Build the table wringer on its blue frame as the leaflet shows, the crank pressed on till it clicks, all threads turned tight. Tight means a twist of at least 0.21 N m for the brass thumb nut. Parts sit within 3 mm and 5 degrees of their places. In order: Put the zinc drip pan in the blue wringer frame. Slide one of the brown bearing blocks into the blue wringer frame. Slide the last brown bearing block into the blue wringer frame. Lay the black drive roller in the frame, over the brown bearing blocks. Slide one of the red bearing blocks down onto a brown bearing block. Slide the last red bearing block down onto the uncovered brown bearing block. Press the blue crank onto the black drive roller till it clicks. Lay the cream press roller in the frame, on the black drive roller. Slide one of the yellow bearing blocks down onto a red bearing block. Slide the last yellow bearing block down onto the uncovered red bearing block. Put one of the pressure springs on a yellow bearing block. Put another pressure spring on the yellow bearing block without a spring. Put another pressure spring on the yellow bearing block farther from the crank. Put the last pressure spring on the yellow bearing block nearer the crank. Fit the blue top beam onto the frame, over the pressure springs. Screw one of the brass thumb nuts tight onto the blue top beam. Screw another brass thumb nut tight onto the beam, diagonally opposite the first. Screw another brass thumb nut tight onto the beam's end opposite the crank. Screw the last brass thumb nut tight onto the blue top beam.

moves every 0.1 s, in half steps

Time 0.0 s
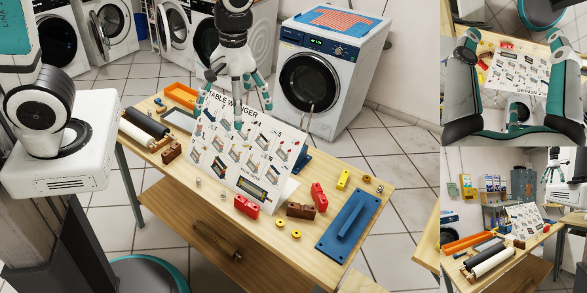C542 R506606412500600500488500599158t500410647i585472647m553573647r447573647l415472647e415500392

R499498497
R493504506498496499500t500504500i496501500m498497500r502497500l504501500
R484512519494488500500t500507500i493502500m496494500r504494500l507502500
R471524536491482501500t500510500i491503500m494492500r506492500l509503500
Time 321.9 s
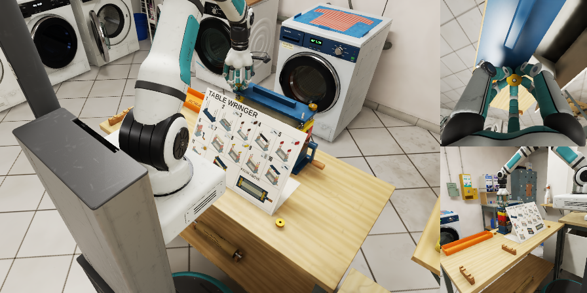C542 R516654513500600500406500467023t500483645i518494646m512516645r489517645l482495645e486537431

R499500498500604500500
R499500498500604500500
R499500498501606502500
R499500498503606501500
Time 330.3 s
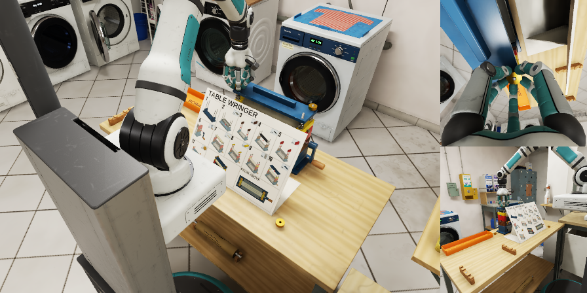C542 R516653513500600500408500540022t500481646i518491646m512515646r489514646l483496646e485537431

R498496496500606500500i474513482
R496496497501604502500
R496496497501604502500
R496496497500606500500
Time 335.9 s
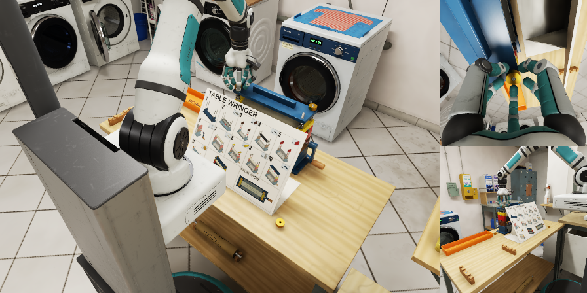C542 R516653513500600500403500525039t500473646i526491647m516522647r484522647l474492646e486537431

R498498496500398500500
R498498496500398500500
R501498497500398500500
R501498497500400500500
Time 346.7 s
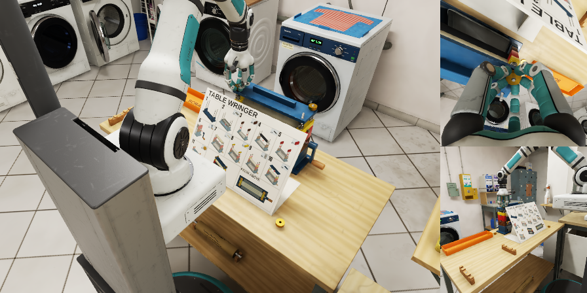C542 R516654513500600500464500593022t500481646i517492646m512515645r492517646l482496646e486537431

R498496496500606500500
R500496496500606500500
R500496496501606502500t500520488i475513482m484480484r512472480l527504482
R500496496501604502500
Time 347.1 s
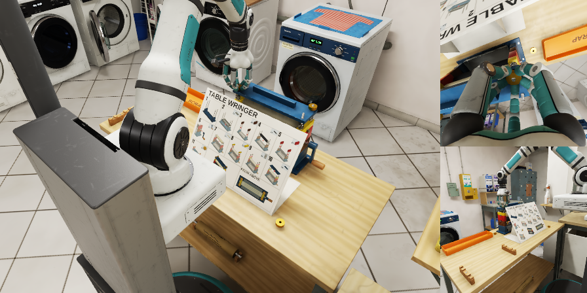C542 R516654513500600500551500586023t500480646i517493646m511515645r491517646l482496646e486537431

R500496496500604500500
R500496496500606500500
R498496496502606499500i474510482m486478484l526508482
R498496496502606499500i474508482m488477484r517475480l525511482
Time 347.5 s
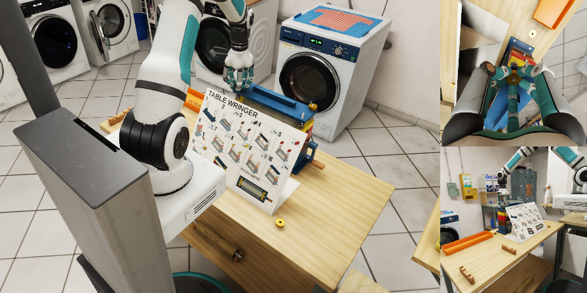C542 R516654513500600500597500524022t500481646i519497646m508518645r487514646l483491646e486537431

R500496496500606500500i473506482m489476484l524513482
R501496497500606500500
R501496497500604500500i473506482m489476484l524513482
R500496496502604499500
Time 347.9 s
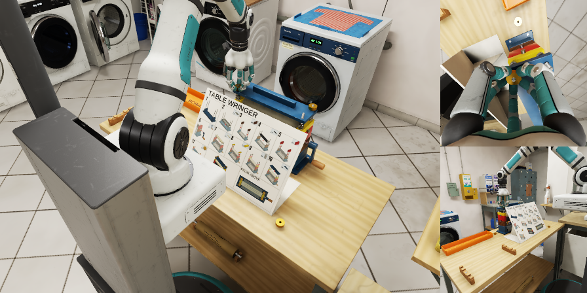C542 R516654513500600500585500448022t500481646i518496646m509517645r488515646l483493646e486537431

R501496497502606499500m489475483r517475480
R501496497501606502500
R501496497501604502500
R501496497500596500500
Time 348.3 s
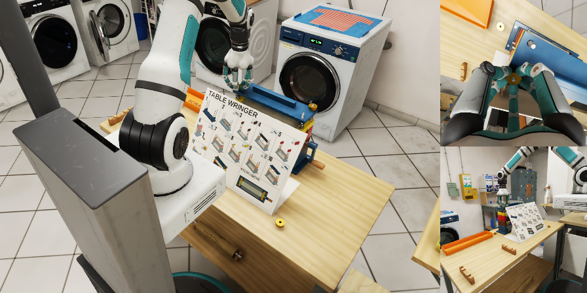C542 R516654513500600500523500403022t500481646i518495646m510517645r489515646l483493646e486537431

R500496496500584500500i473506482m489475483r517475480l524513482
R500496496500554500500
R501496497500522500500
hold
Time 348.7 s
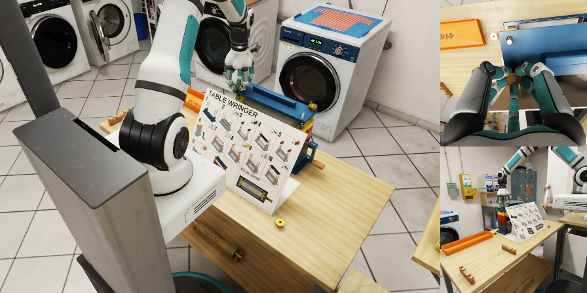C542 R515654513500600500481500402022t500481646i518494646m511516645r490515646l483494646e486537431

hold
R501496497500498500500t500514492i481504489m492484490r511483488l516509489
R500496496500496500500t500503499i495501498m498496498r503496498l504502498
R500496496502494499500t500499500i501500500m501500500r500501500l499500500
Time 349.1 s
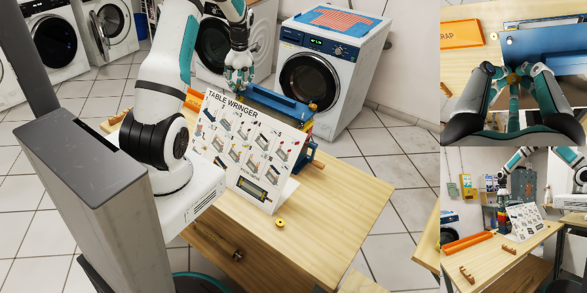C542 R515654513500600500482500402023t500480646i519494646m511516645r490516646l482494646e486537431

R501498497502490499500
R501498497500466500500t500500499m501500499r500500499
R501498497500438500500t500500499i500499499m501500499r500500499l500501499
R501498497500416500500t500497499i503498499m502502499r498502499l497500499
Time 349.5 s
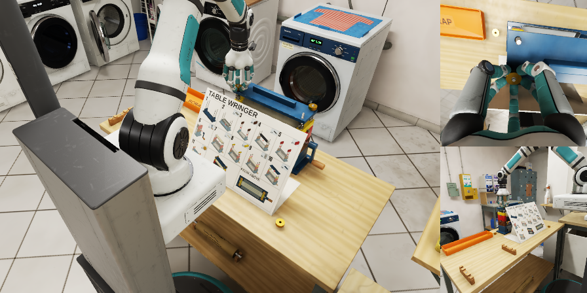C542 R516654513500600500508500400027t500478646i521494646m512519645r488517647l480493646e486537431

R500498496500404500500t500493500i507497500m505505501r495506500l493498500
R500498496500400500500t500494501i506498501m505505501r495507500l492498500
R500498496500398500500m503503501r497504500
R501498497500398500500l498500501
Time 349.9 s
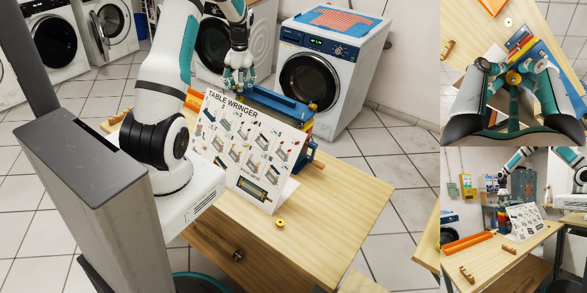C542 R516654512500600500573500432041t500472646i526491646m516523646r484523646l473491646e486537431

R499498498500398500500
R499498498500398500500l501500500
R500496496500398500500
R500496496500398500500
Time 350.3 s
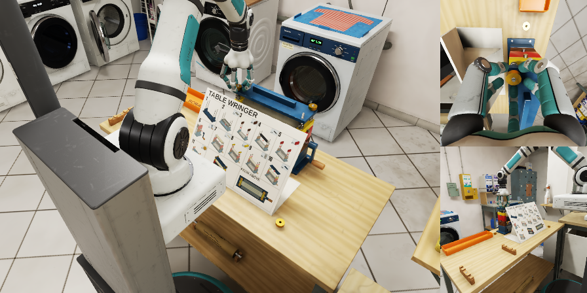C542 R516654513500600500600500502041t500472647i527491647m516523646r484523646l473491647e486537431

R501498497500398500500
R501498497500398500500
R501498497500398500500
R500498496500398500500
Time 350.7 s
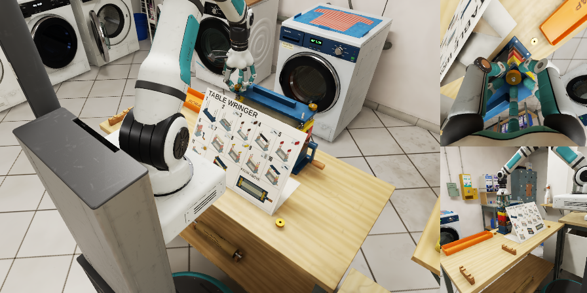C542 R516654513500600500570500571041t500472647i527491647m516523646r484523646l473491646e486537431

R498498496500398500500
R499498498500398500500
R501498497500398500500
R501498497500398500500
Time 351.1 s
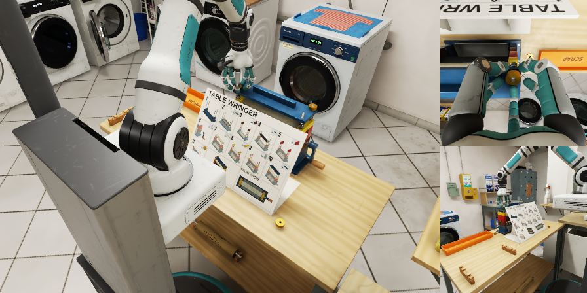C542 R516654513500600500500500600041t500472647i527491647m516523646r484523646l473491646e486537431

R500498496500398500500
R500498496500398500500
R501496497500398500500
R501496497500398500500
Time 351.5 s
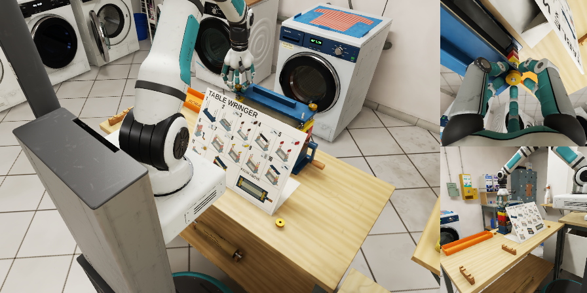C542 R516654512500600500431500572041t500472647i527491647m516523646r484523646l473491646e486537431

R501498497500398500500
R498498496500398500500
R498498496502398499500
R501498497502398499500
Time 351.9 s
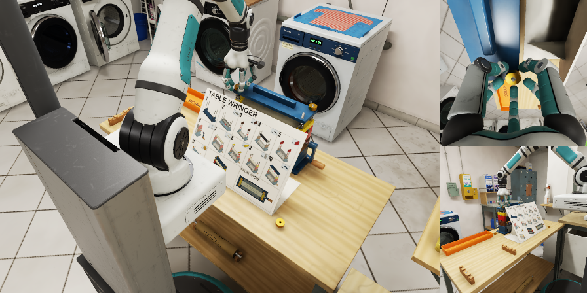C542 R515654513500600500400500503041t500472647i527491647m516523646r484523646l473491646e486537431

R501498497500406500500
R501498497500418500500
R500498496500446500500
hold
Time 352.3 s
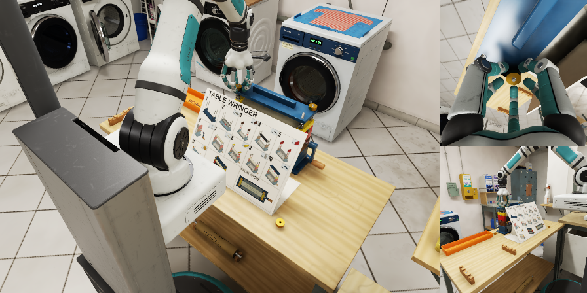C542 R516654513500600500415500447041t500472647i527491647m516523646r484523646l473491646e486537431

hold
R499498498500500500500
Rt500501500i499500500
R501498497500502500500t500504500i496501500m499497500r501497500l503501500
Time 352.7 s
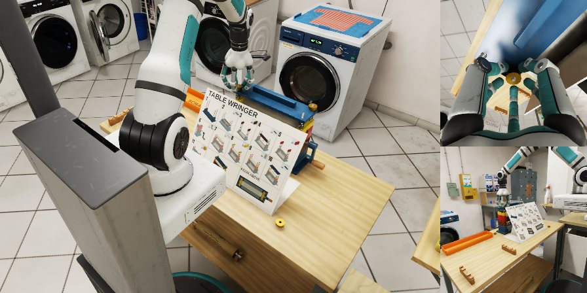C542 R515654513500600500416500446041t500472647i527491647m516523646r484523646l473491646e486537431

R501496497500504500500t500505500i495502500m498497500r502497500l504502500
R501496497500504500500t500505500i495502500
R500498496500506500500t500505500i495502500m498497500r502497500l504502500
R500498496502520499500t500505500i495502500m498497500r502497500l504501500
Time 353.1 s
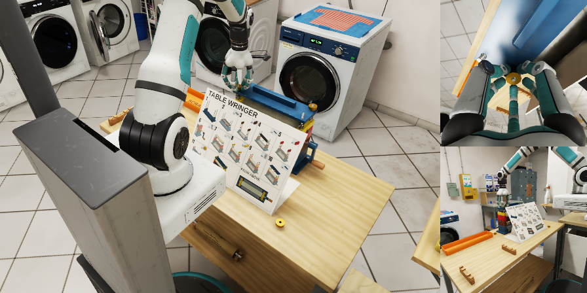C542 R516654512500600499414500449032t500478647i521493647m515520646r485520646l477493646e486537431

R501498497502540499500t500505500i495502500m498497501r502497501l504501500
R498498496501566502500t500500499i500500499m498497500r502497500l505501500
R498498496501590502500t500498499i500500499m497496500r503496500l500499500
R498498496500602500500m497496500r503496500
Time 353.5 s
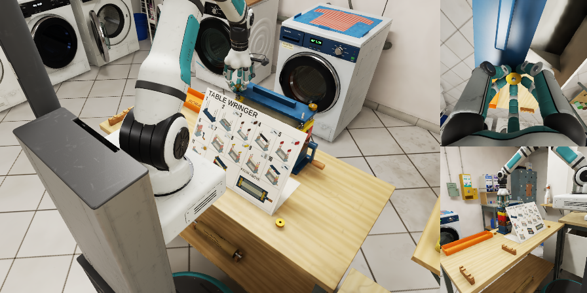C542 R516654513500600500401500484027t500479647i521493647m513517647r487517647l480494647e486537431

R500498496500606500500t500501500i498501499m499500500r500499500l502500499
R501500497500606500500t500509496i488504494m493492494r506491494l514504493
R501500497500606500500t500517492i478508487m486484487r513483487l525508486
R501498497500606500500t500521488i472509481m482477480r517476480l531509480
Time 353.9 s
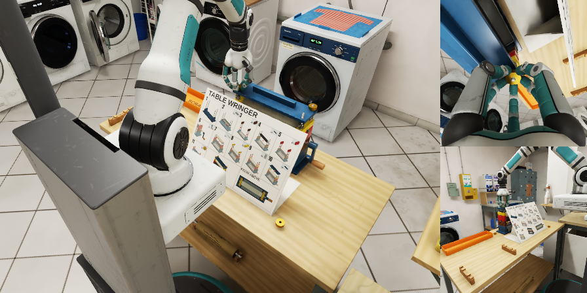C542 R516654513500600500426500567023t500480646i519494646m513515646r489516646l480494646e486537431

R500496496501604502500m482478481r516477481
R500496496501604502500
R500496496500606500500l529509481
R500496496500606500500i473507482
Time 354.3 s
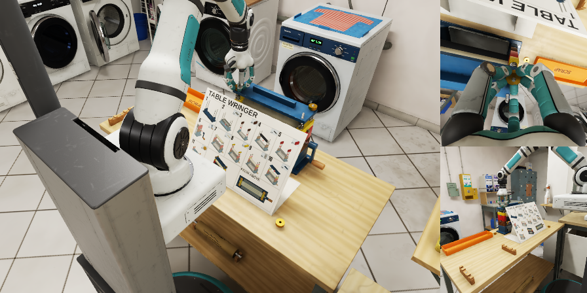C542 R516654513500600500495500600022t500481646i518495646m513514646r490516646l481494646e486537431

R498496496500606500500
R500496496500606500500m481479482
R501496497500604500500
R501496497502604499500
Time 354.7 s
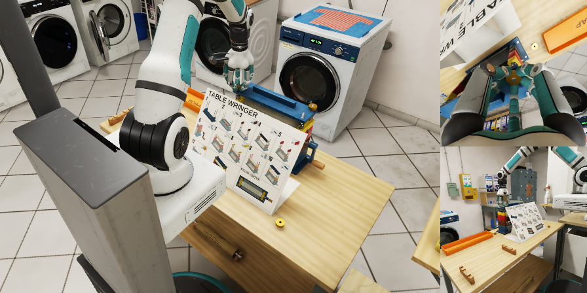C542 R516654513500600499568500574022t500481646i518495646m513514646r490516646l481495646e486537431

R500496496502606499500t500518489i474507483m481481483r514478483l527508482
R498496496501606502500t500513493i481505489m484487489r510483489l521506488
R501496497501606502500m483487488r509482488
R501496497500606500500t500515492i478506487m481485486r511479486l523506486
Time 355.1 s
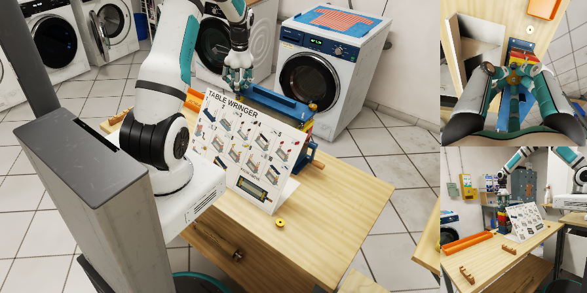C542 R516654512500600500600500504023t500481646i518494646m514514646r491516646l481495646e486537431

R501496497502606499500t500518489i474508483m479482482r513476483l527507482
R501496497502598499500t500519488i473509481m477481481r513475481l529507481
R501496497500588500500i474510481l529506481
R501496497500576500500m475483481r511474482l528504482
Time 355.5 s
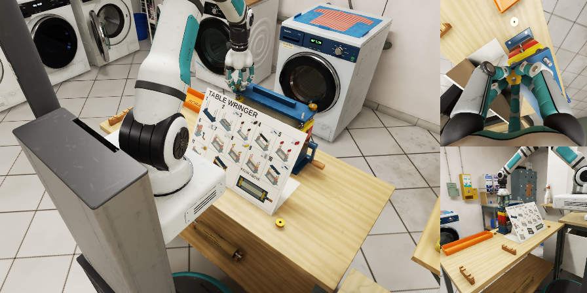C542 R515654513500600500577500437023t500481646i517492646m516512646r493518646l481498646e486537431

R501496497500562500500i475513482r509473482l529501482
R500494496500548500500i478516483m473486481r507471481l531497481
R497494495500534500500i480518484l531494481
R498494496502520499500i481521484m473487482r503470482l532492481
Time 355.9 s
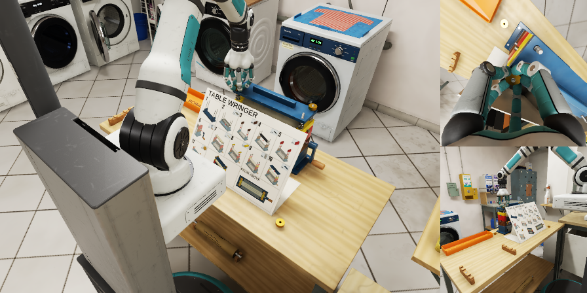C542 R516654513500600500551500414021t500481645i514488644m515511645r496518645l481501646e486537431

Ri481522484r502469482l532491481
Ri482523484m473488483l532489481
Rt501519488i482524483r501468481l533489480
Rt501516491i484520487m479487486r502473486l528492484
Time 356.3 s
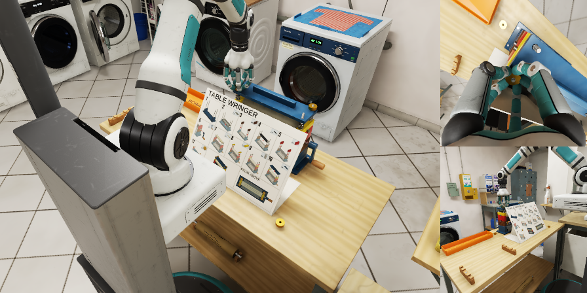C542 R516654513500600500547500412021t500481645i514489645m513513645r495518645l481498646e486537431

R498494496t500506497i493506496m492495496r502491496l511499495
Rt500499500i500499500m501499500r501500500l500503500
Rm501500500r500500499l500503500
Ri500500499m500500499r499500499l499501499
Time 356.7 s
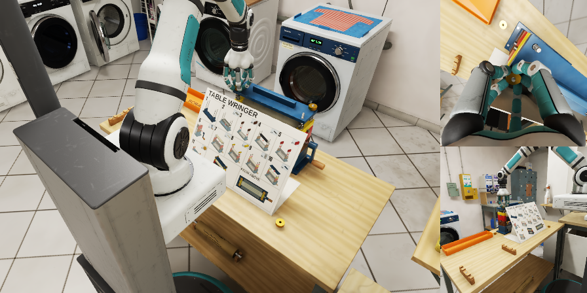C542 R516654513500600500547500412025t500480646i516487646m515514646r496520646l479499647e486537431

Rt500500499i500501499m500500499r499500499
Rt500498500i502500499m500501499r498501500l498499499
Rt500493500i508500500m502506499r493504500l493496500
Rt500492501i511501501m502509500r491505501l494494501
Rt500495501i509503501r491502501l495494501
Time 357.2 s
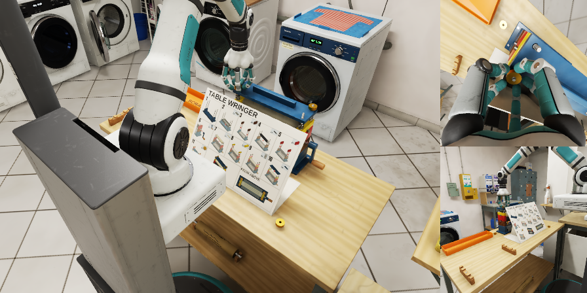C542 R515654513500600500546500411036t500473646i522487645m517519645r490524645l474497646e486537431

Ri505503501m500504501r494500501l498495500
Rl499497500
R501496497
R500482496
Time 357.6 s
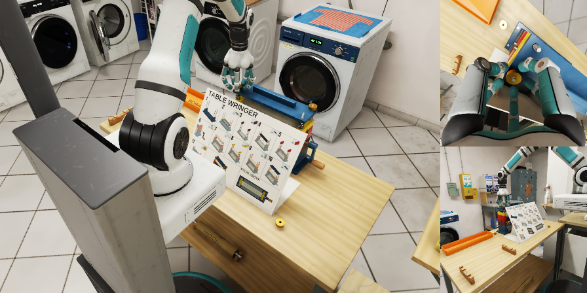C542 R516654513500600500546500411041t500472647i527490646m517523646r484523646l472492646e486537431

R499466498500498500500
R496448504500488500500
R490434516500476500500
R486432530500462500500r499500501
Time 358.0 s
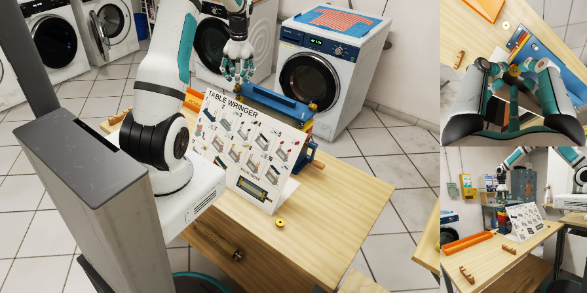C542 R515644514500600500554500416041t500472647i527490646m517523646r484523646l472492646e484534428

R481440538500450500500
R478464542500440500500i500501500r499500500
R478494545500434500500
R475532548500426500500
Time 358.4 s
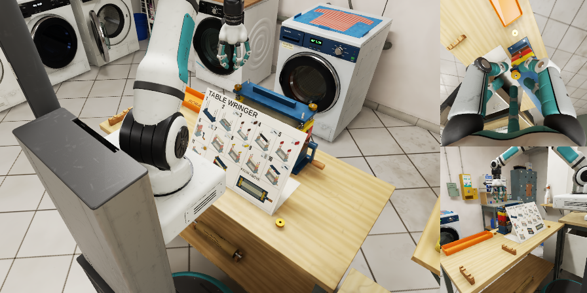C542 R510636524500600500585500447041t500472647i527491646m517523646r483523647l472492646e482537432

R475564553500418500500
R474590551500418500500
R478604545500422500500
R479610539503426501500
